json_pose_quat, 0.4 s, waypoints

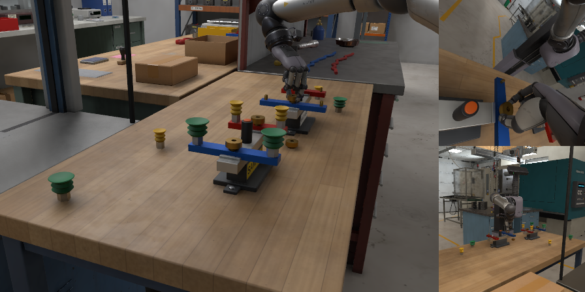R 369 -464 975, 0 -1 -100, -68 73 0, 11, tips 13 24 104, 13 57 105, 5 38 53, -8 36 47. Base. Camera 288 456 1204, 25 -90 -37, -96 -27 2
{"arm": {"position": [0.369, -0.464, 0.975], "rotation": [0.001, 0.367, -0.930, 0.003], "gripper": 0.011, "thumb": [0.013, 0.024, 0.104], "index": [0.013, 0.057, 0.105], "middle": [0.005, 0.038, 0.053], "ring": [-0.008, 0.036, 0.047]}, "base": [0.000, 0.000, 0.000]}

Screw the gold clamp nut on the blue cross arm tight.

{"arm": {"position": [0.369, -0.465, 0.974], "rotation": [0.004, -0.145, -0.989, -0.004], "gripper": 0.000, "thumb": [0.017, 0.042, 0.098], "index": [0.016, 0.035, 0.098]}}
